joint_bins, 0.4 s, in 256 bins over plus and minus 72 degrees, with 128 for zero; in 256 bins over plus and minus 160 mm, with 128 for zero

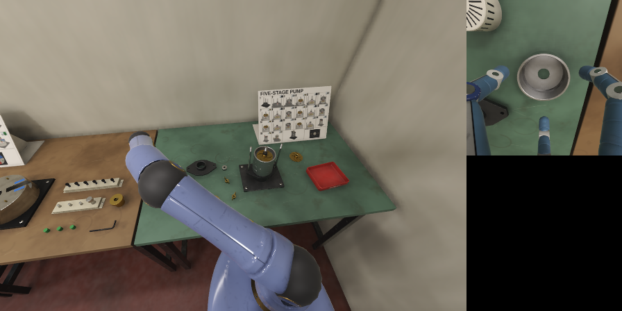R joints -59 59 -34 67 32 63 -36, 503 392 933, 1 0 -100, 51 86 1, 108, tips 0 -62 147, 53 31 147, -53 31 147. Torso joints 595. Base. Head -9 49. Camera 17 140 1616, 65 -10 -75, -15 -99 0

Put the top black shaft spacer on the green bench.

128 125 128 132 127 127 126 169 128 136 128 122 125 128 134 125 128 128 128 128 128 128 128
